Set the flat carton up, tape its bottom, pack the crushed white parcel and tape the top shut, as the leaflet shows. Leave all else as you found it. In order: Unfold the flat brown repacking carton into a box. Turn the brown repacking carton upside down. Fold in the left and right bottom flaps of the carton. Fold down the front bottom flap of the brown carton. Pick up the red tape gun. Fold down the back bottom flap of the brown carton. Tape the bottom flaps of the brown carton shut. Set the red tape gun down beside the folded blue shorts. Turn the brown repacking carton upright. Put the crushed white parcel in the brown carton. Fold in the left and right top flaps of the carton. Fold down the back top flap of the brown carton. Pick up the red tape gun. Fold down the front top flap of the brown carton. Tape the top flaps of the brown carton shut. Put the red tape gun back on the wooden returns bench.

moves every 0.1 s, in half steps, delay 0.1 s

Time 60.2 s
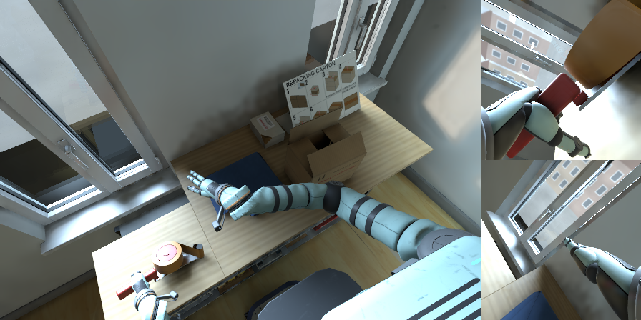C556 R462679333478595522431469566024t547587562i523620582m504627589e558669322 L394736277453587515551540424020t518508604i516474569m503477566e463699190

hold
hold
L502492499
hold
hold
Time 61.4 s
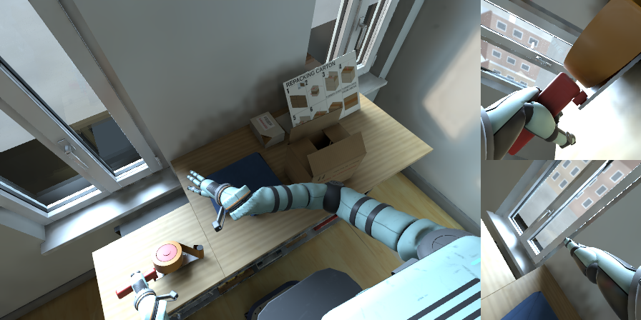C556 R462679333478595522431469566024t547587562i523620582m504627589e558669322 L393736277453587514551540424000t505484606i516473568m504474567e463699190

L504496499t511469489i500500496
Lt508471485
Lt508472483
Lt507474481
Lt507477480
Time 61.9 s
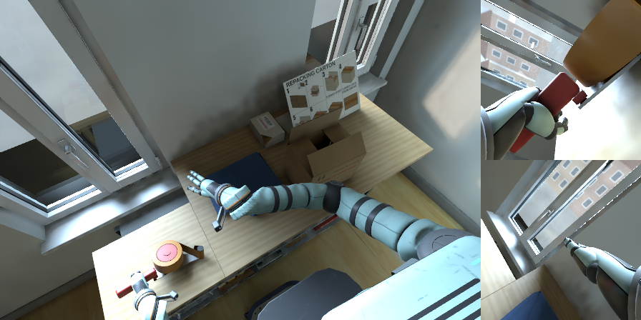C556 R462679332478595522431469566024t547587562i523620582m504627589e558669322 L394736277453587515551540424000t512461598i516471568m505472566e463699190

hold
L502492499
L504484499t505483486
L504476500t506483485
L506464511503502501500t506483484
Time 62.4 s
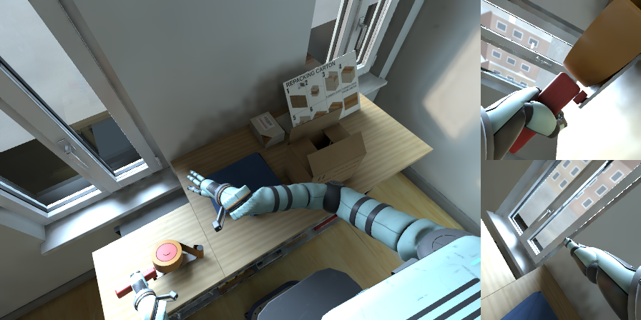C556 R462679333478595522431469566024t547587562i523620582m504627589e558669322 L394735277452587514551540424000t515455590i517471568m505473566e462698189

L511452524505508502500t506483484
L520444544510518503500t505484483
L529442566513526506500t504484482
L536448587515536507500
L546454600517544511500
